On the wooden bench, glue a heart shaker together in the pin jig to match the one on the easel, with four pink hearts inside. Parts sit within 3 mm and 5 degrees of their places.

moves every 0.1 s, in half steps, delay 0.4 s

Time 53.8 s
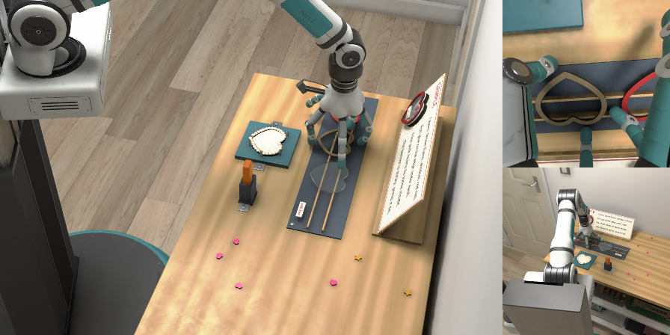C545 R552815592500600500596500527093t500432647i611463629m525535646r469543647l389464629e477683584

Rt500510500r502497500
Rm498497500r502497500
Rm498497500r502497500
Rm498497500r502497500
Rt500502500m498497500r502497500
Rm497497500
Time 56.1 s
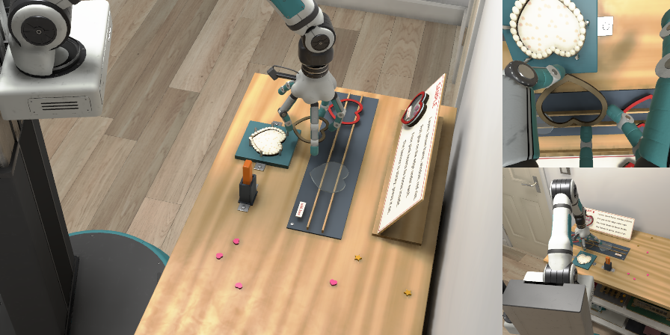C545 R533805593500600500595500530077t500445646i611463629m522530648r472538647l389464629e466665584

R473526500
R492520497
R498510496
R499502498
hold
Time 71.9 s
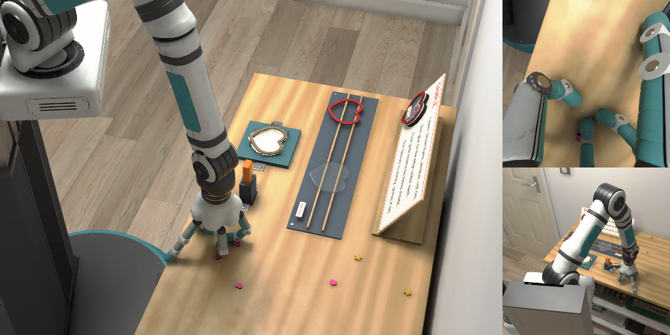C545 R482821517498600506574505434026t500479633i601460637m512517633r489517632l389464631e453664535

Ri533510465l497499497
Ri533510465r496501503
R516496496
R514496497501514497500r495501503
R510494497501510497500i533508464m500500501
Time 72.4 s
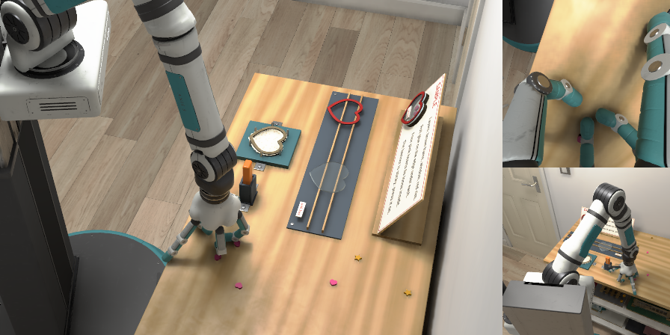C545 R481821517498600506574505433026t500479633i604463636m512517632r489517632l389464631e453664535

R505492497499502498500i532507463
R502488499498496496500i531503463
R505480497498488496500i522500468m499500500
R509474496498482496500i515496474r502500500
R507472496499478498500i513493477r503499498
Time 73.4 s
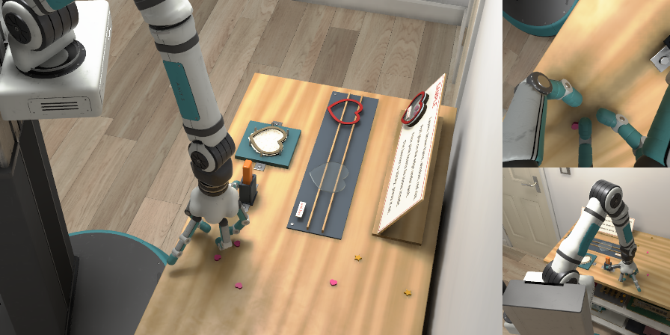C545 R481816516499600500588501452028t500479633i627476617m512517633r486518634l388464630e450659537

R521496492500468500500
R521498492500468500500
R519498493500470500500
R517498494500472500500
R513496494500478500500
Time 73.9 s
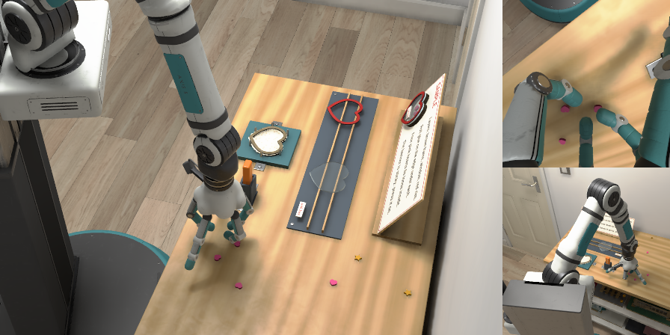C545 R484812515500600500598500480027t500479633i615464627m512517633r488517633l388464630e449657539

R507498496499486498500
hold
hold
hold
hold
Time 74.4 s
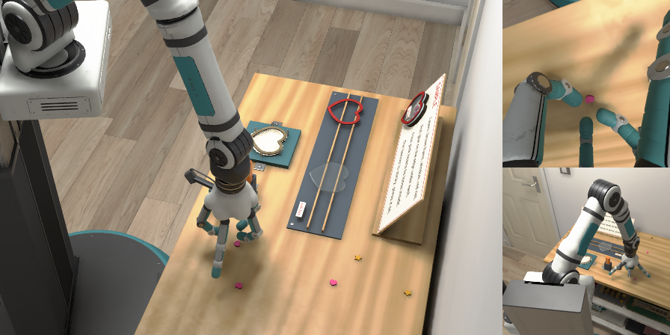C545 R490812513499600500600501508027t500479633i613463629m512517633r488517633l388464630e451659539

R504504500
R512512501
R510522502
R503528501
R498528501
R498524501
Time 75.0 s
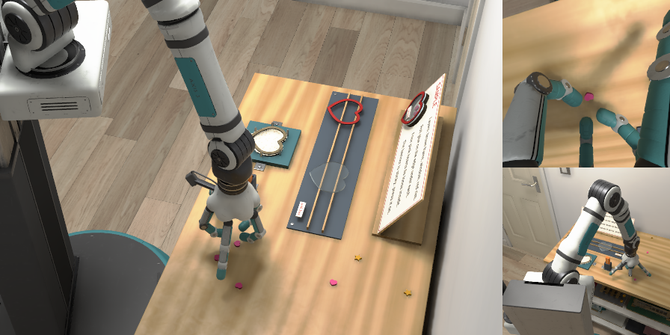C545 R491813512500600500600500510027t500479633i613464629m512517633r488517633l388464630e451660539

R498518501
R498512501
hold
hold
Rt500501500m499499500r501499500l499500499
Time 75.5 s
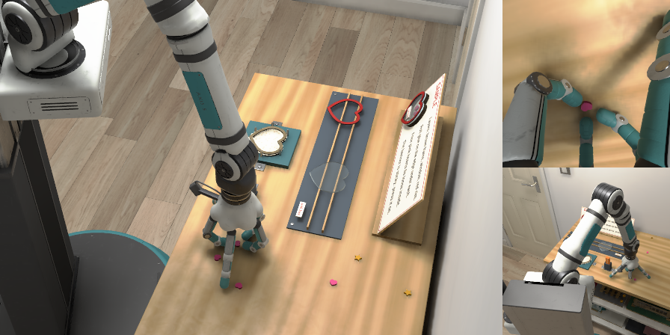C545 R492821513500600500600500510027t500479633i613464629m512517633r488517633l388464630e455665537

Rt500505500m497496500r503496500
Rt500508500
Rt500504501m498496501r503496501
Rt500504501m498496501r503496501
Rt500503501m498496501
Rt500501500m500499500r500499500
Rt500502498i498500502m499499498r501499498l500500499
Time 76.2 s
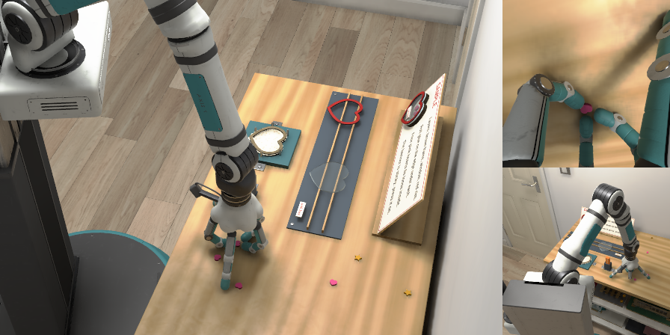C545 R492821513500600499600500510018t500484632i613464629m510514632r490514632l389464631e456666536

Ri494502505m499498498l503501503
Rt500503499i493502506r501498499l505501504
Ri494502505l505501504
Ri494502505l505502504
Ri494502505m498497499l506502504
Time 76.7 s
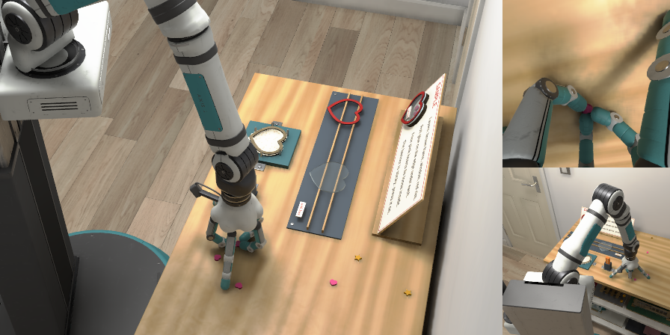C545 R492821513500600499600500510010t500487632i613463629m508511632r492510632l390464632e456666536

hold
R498492501t500502498i494502505l506502505
R498478501
R500456509t500503498i494502504r502498498l506502504
R504434521501502497500i497501502l502500501
R507422541496506491500t500502499i497501502
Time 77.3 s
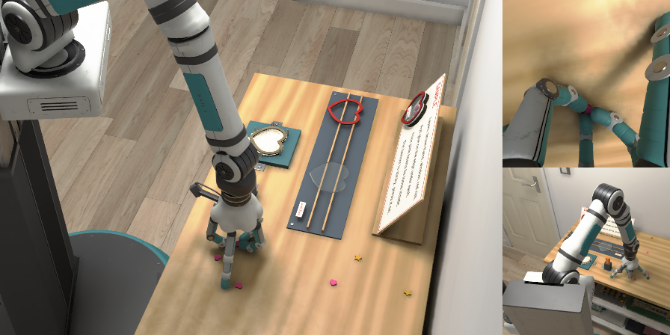C545 R492821513500600499600500510010t500488632i608465633m508511632r492510632l393466635e456666536

R508418556492508484500i496501502l503501502
R510428564490508476500
R511440566490508471500i497501502
R512450563491508469500i496501502
R512456563493506468500
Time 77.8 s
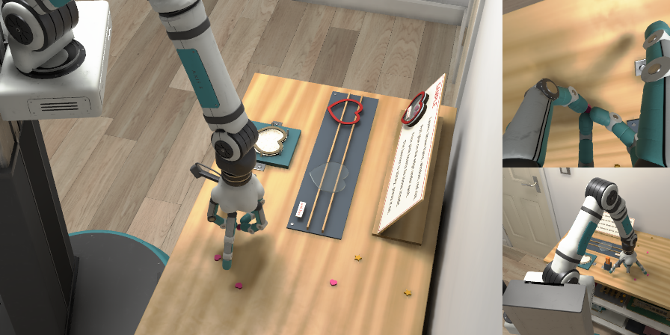C545 R494808517503600498600497508008t500489632i601467639m507510632r492510632l400467639e450656543

R512462563496506470500
R512468563501506475500
R516470572506508481500
R522468588512508487500
R523470589516508496500
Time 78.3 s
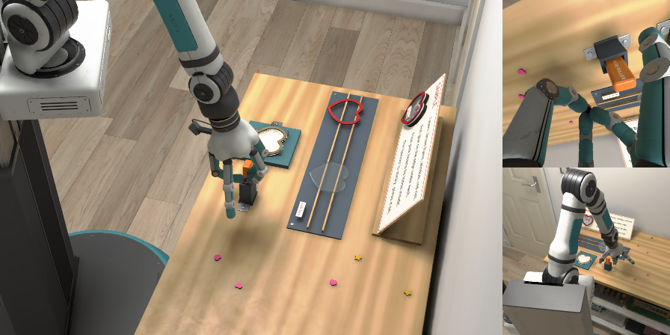C545 R498792534529595488596471502008t500489632i594469643m507510632r492510632l403469642e437641559

R519480582516508510500
R519488573514506520500
R519496569511506526500
R519504564511508530500
R518514563510508533500
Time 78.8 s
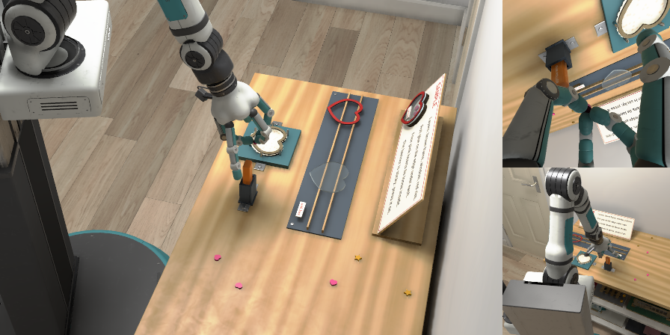C545 R503783555542590491590458492008t500489632i593469643m507510632r492510632l403469642e430637569

R517524561505508533500
R516546559503508528500
R515566557502506521500
R511582544502506513500
R505588529501504506500
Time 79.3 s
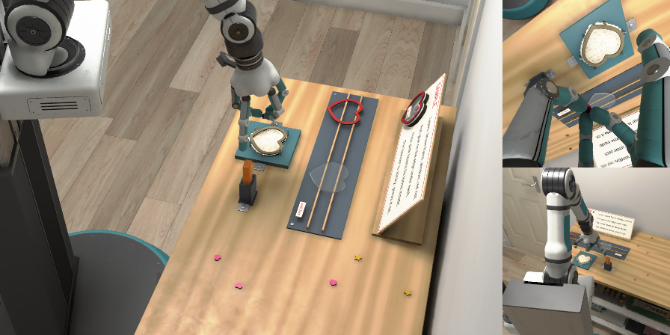C545 R507784574518598499597482482008t500489632i593469643m507510632r492510632l403469642e437639575

R500578513
R499560503
R499542498
R499530498
R497522499
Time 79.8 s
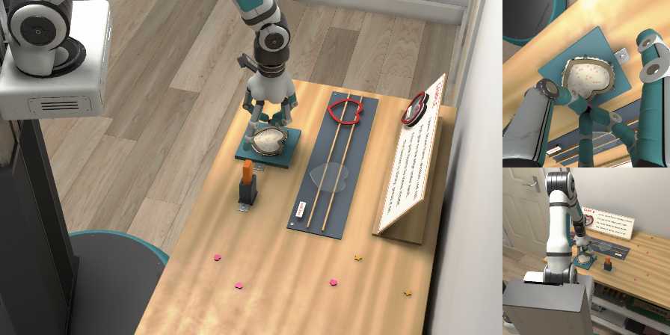C545 R511803588499600499597501476008t500489632i593469643m507510632r492510632l403469642e457654582

R497516499
R499508498
hold
hold
hold
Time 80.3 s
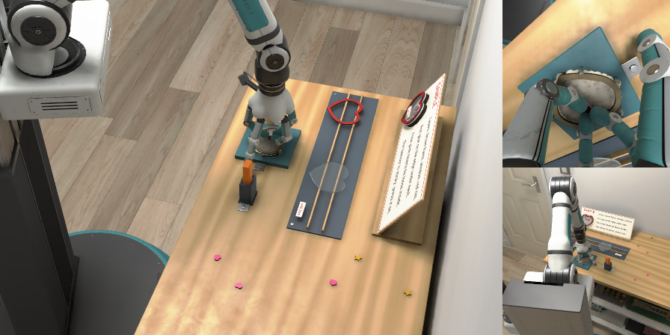C545 R511815589500600500597500476008t500489632i593469643m507510632r492510632l403469642e464662583

hold
Rr503498498
R498498496
hold
R496498497
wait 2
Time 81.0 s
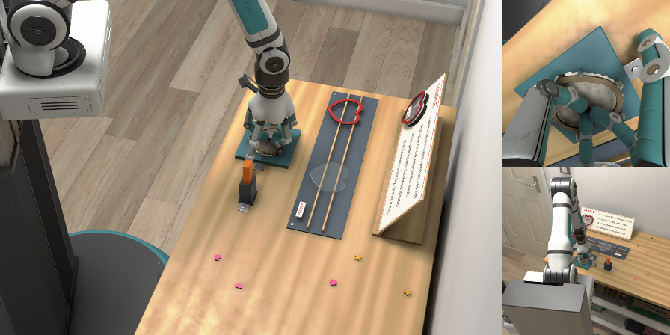C545 R511816589500600500597500476008t500488632i593469643m507510632r492510632l403469642e465663583

Rt500502499
Rt500501500m499499500r501499500
Rt500499500m500501500r500501500
Rr499501500
Rt500498500m501501500
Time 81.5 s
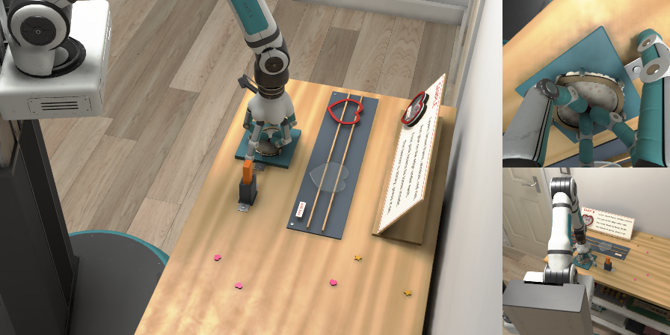C545 R511816588500600500597500476008t500488632i593469643m508510632r493510632l403469642e465663583

Rt500495500i509497494m503504500r497504500l492497495
Rt500493500i513496492m504505500r496506500l490497493
Ri513496491l488496490
Ri510497492r498503501l493498494
Ri507498494l494498494
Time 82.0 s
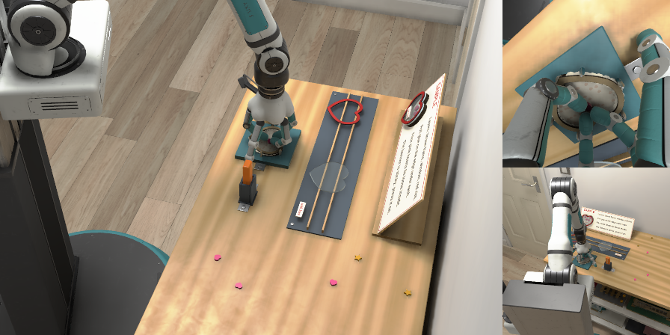C545 R511816588500600500597500476010t500487632i593469643m508511632r492510632l403469642e465663583

Ri505498496l496499496
Ri503499497l497499497
R499498498
R499488498
R499476498i504499497
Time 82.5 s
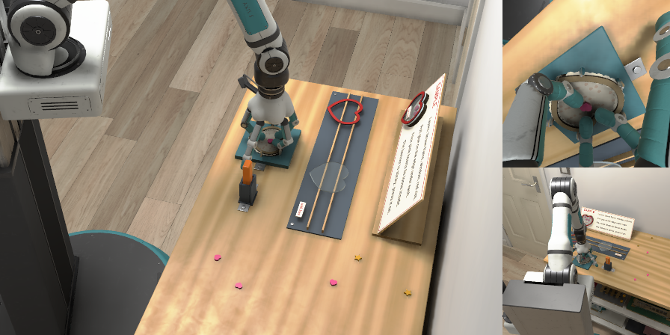C545 R511816588500600500597500476023t500480632i609464632m512516632r488516632l391465632e465663583

R497454495i504499496
R496434491
R488420472500500496500i501500499
R480418452500500491500
R474430435500500482500
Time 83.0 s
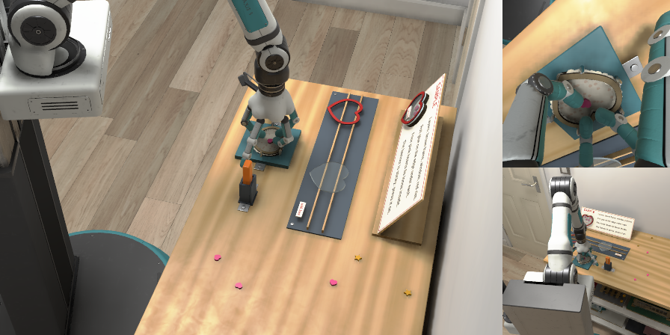C545 R511814588500600500597500476023t500480632i610464632m512516632r488516633l388464629e463661583

R469446424499500471500
R468464422496502466500
R470476428495502467500
R475486437493500472500
R477492440491500478500
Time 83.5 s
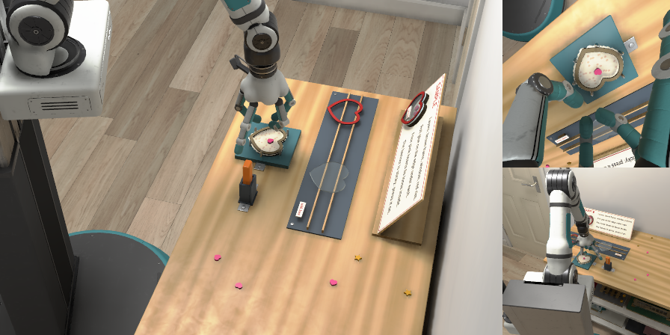C545 R508794579508600500597492476023t500480632i613464629m512516632r488516633l388464629e447646577

R477496440490500480500
R471498425488502486500
R467502407487504493500
R463508400488504504500
R465512399491502513500
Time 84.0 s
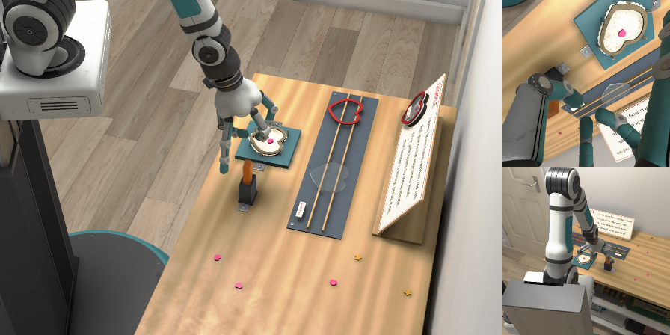C545 R501788560535593495591465477023t500480632i613464629m512516632r488516633l388464629e434638570

R469516406497502521500
R472520413504502530500
R474524417510502533500
R473526420514502533500
R474536421513500531500
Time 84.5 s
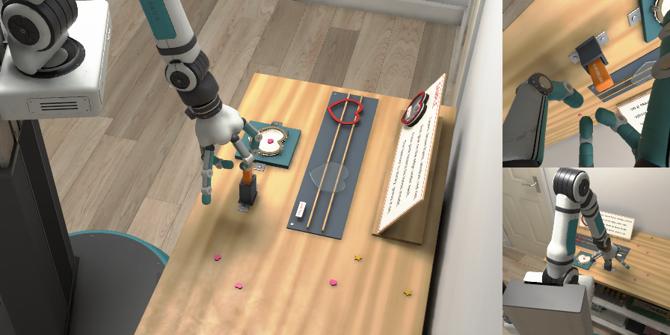C545 R493789537537592485589460479023t500480632i613464629m512516632r488516633l388464629e432639561

R474548421513500527500
R478556433512500519500
R481560449505500511500
R487550471
R493534490
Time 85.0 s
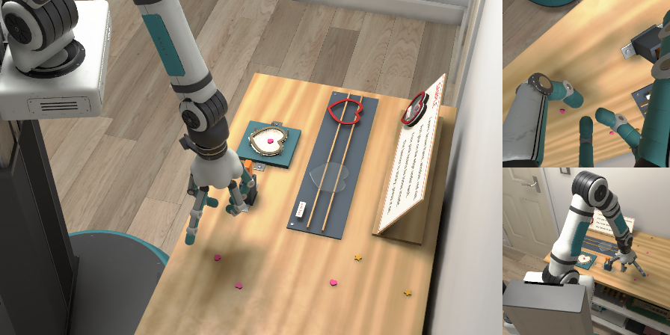C545 R485797515510599494597489476023t500480632i613464629m512516632r488516633l388464629e438646546

R497516499
R498504501500500500500
hold
R498498501
hold
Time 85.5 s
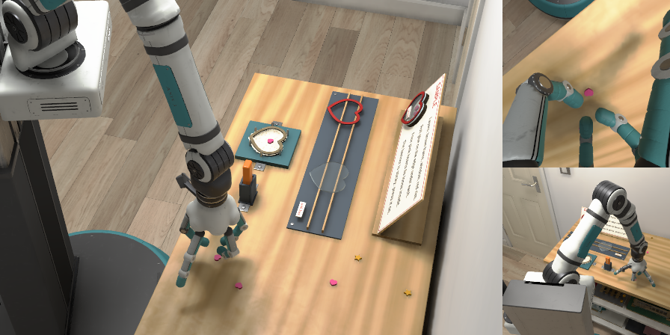C545 R481811503500600500597500476023t500480632i613464629m512516632r488516633l388464629e445658533

hold
hold
R497498504
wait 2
R503506501t500499500m500501500r500501500
R505514502m501501500r499501500
R504522503
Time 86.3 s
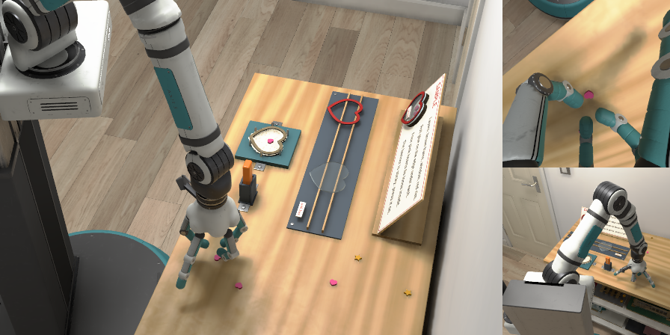C545 R481812503500600500597500476023t500480632i613464629m512516632r488516633l388464629e446659533

R501528502
R500528500
R498524501
R496516502
R498510501
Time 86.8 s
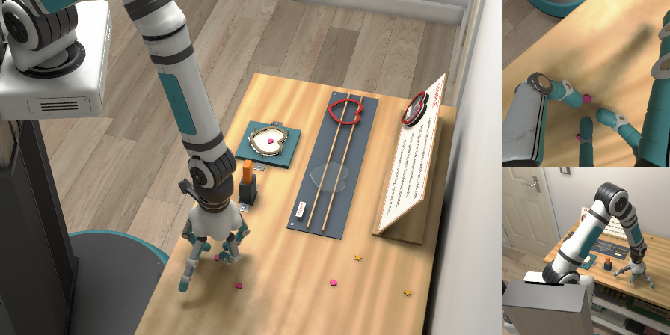C545 R482816504500600500597500476025t500479632i613464629m512517632r488517633l388464629e448661532

hold
R498502501t500499501
Rr500501501
Rm499501501
Rt500501501m499500501r501500501
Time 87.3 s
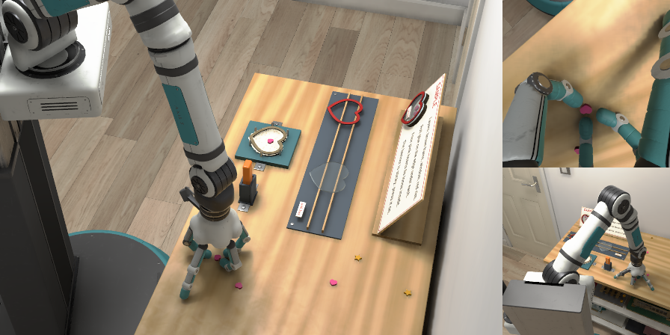C545 R482821504500600500597500476025t500480632i613464629m513516632r488516632l388464629e450665530

Rt500504501m497497501r503497501
hold
Rt500504500m497497500r503496500
Rt500504500m497496500r503496500
Rt500504500r503496500
Rt500502501m499499501r501499501
Rt500501499i498500501m499499499r501499499l501500501
Rt500502498i494502505m499498498r501499498l503501503
Ri494502505l505502504
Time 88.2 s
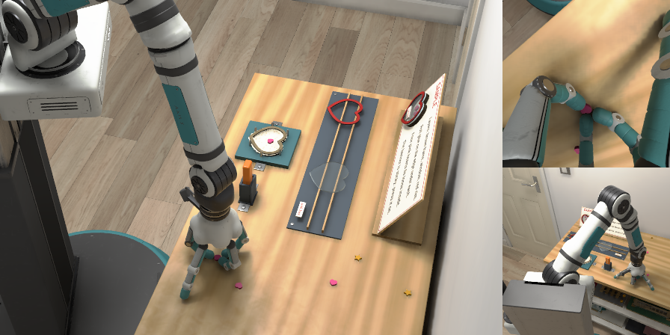C545 R482821503500600500597500476014t500485632i613464629m509512632r491512632l388464629e450665530

Rt500502499i494502505m499498499r501498499l506502505
Ri494502505l506502505
Ri494502505r501499500l506502505
R498500501i494502505l506502505
R498492501
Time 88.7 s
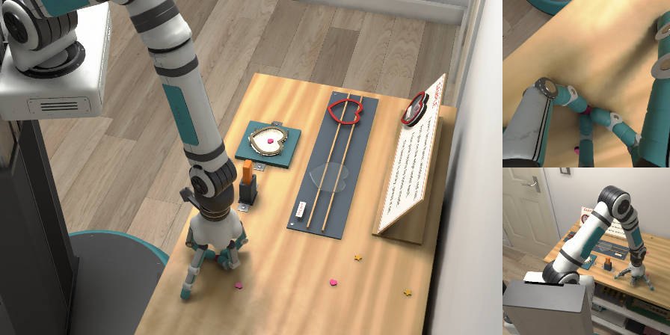C545 R482821504500600500597500476009t500487631i609465632m508511631r493510631l390464631e451665530

R498478501i494502505l506502505
R499454503i494502504l506502504
R500430509i494502504l506502504
R503414523498500496500m498499499l507502504
R507408537496500496500i495501503l507502504
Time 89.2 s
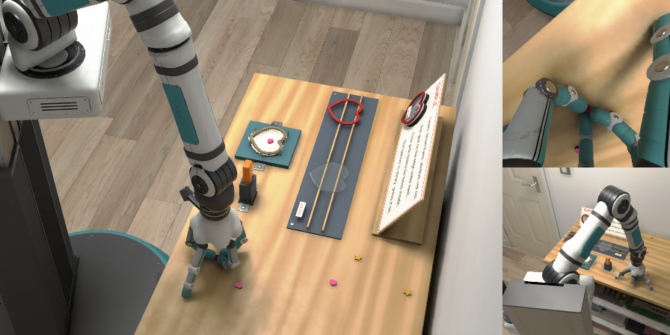C545 R482821504499600500597501476008t500488631i606466635m508510631r493510632l394466635e450665530

R512416555492500488500i496501502r502499499
R516430568488500481500
R516448572487500475500i497501501
R514464573487500471500
R514476573488498468500
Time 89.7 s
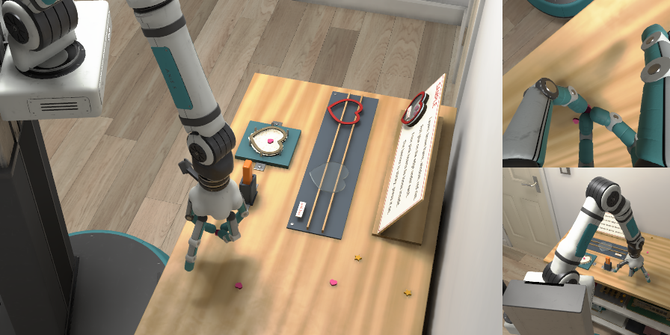C545 R483802508502600498597498476008t500488631i597468641m508510631r493510632l404469642e442651540

R517484574491498469500
R520492584497498472500
R526498597502498477500
R529506602509498487500
R528512600514498497500r502498498
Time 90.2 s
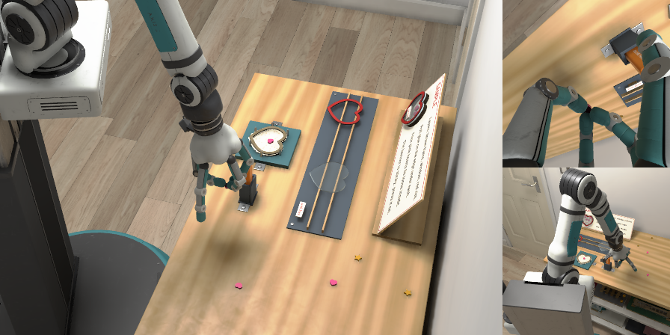C545 R488789527526596486593472478008t500488631i593470643m507510631r493510632l407470643e430639557

R530518595514496511500
R527522589515496521500
R527522580513498527500
R523522572509500531500
R523526573505500533500
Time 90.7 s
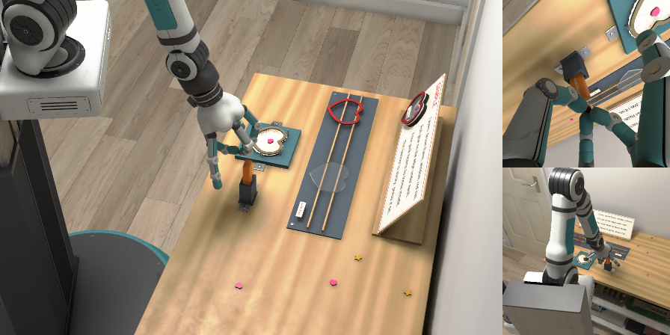C545 R496789552541591490588458477008t500488631i593470643m507510631r493510632l407470643e433638567

R522534574504500534500
R521544572504500530500
R521552568502500521500
R514552549501500511500
R505548524
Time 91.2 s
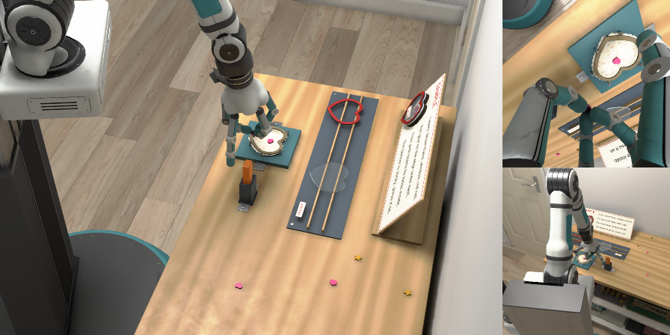C545 R502796574517599499595483475008t500488631i593470643m507510631r493510632l407470643e444644575

R499540507
R500530500
R499522498
R499516498
R499508498t500501500
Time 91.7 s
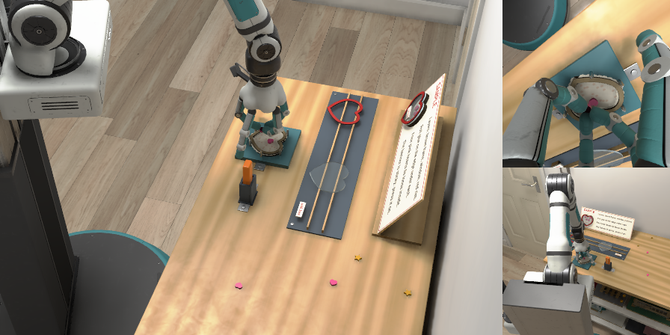C545 R506810590500600499597500475008t500488631i593470643m507510631r493510632l407470643e459657584

hold
hold
Rt500502499m499498499r501498499
hold
R498500496
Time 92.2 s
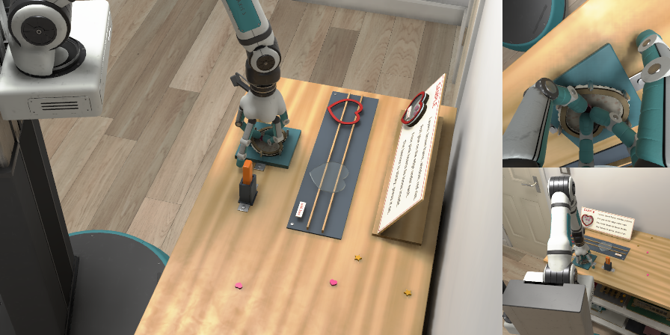C545 R506816590500600500597500475008t500488631i593470643m507510631r493510632l407470643e463661584

R497500495m498498499
hold
hold
hold
Rm499499499r501499499
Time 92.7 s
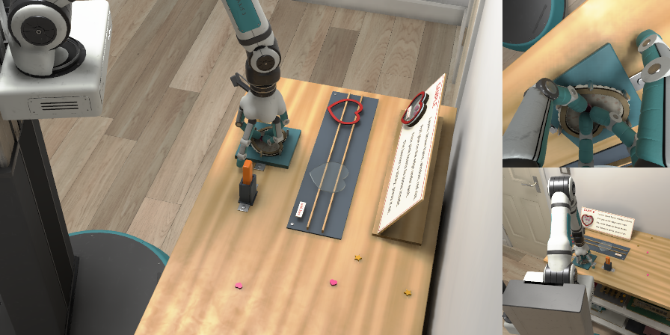C545 R506816590500600500597500475008t500488632i593470643m508510632r493509632l407470643e463661584

Rt500501500m500500499r501500500
Rt500499500m500501500r500501500
Rm501501500r499501500
Rt500498500i501500499m501501500r499502500l499500499
Rt500495500i510497494m503504500r497505500l490497494
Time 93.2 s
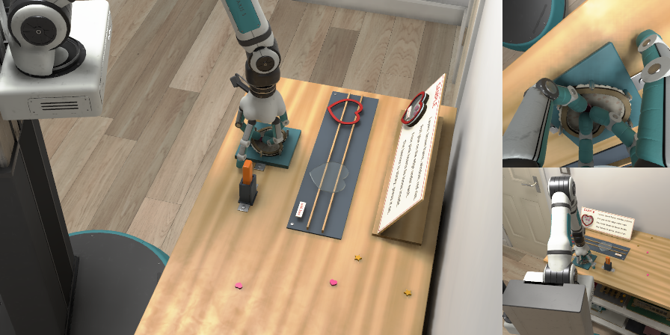C545 R506816589500600500597500475008t500488632i593470643m507510632r493509632l407470643e463661584

Rt500493500i512496493m504505500r496506500l488496492
Ri515495490m503505501r497505501l488496492
Ri511496492l490497493
Ri508498494l493497494
Rt500499501l495498496
